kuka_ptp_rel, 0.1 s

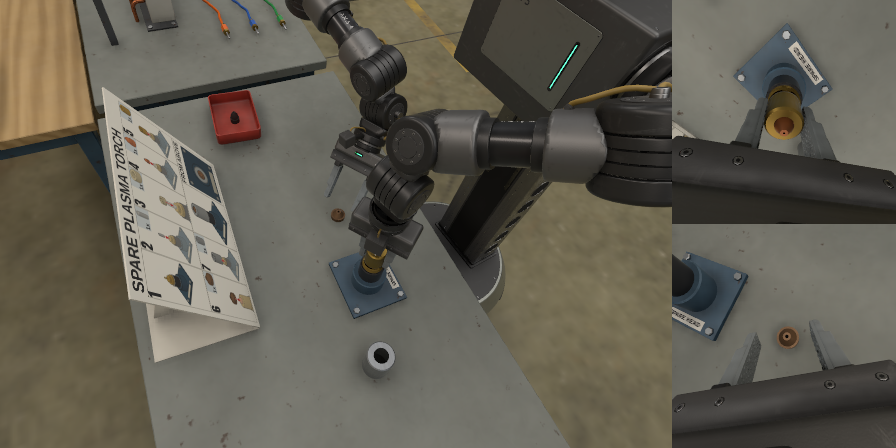R joints 88 14 -105 116 -62 -46 -24, 520 -12 908, 56 31 -77, 48 -88 0, 58. L joints 114 15 -127 95 -57 20 19, 556 160 966, 0 0 -100, -50 86 0, 38. Torso joints 737. Camera 849 409 1629, -33 -43 -84, -86 50 8

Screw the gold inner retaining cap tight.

R: PTP_REL {A1 0.01, A2 0.05, A3 0.00, A4 0.05, A5 0.01, A6 -0.01, A7 0.00}
L: PTP_REL {A1 0.47, A2 -0.19, A3 -0.86, A4 0.24, A5 0.87, A6 0.29, A7 -11.29}
L: GRIP(27.7)
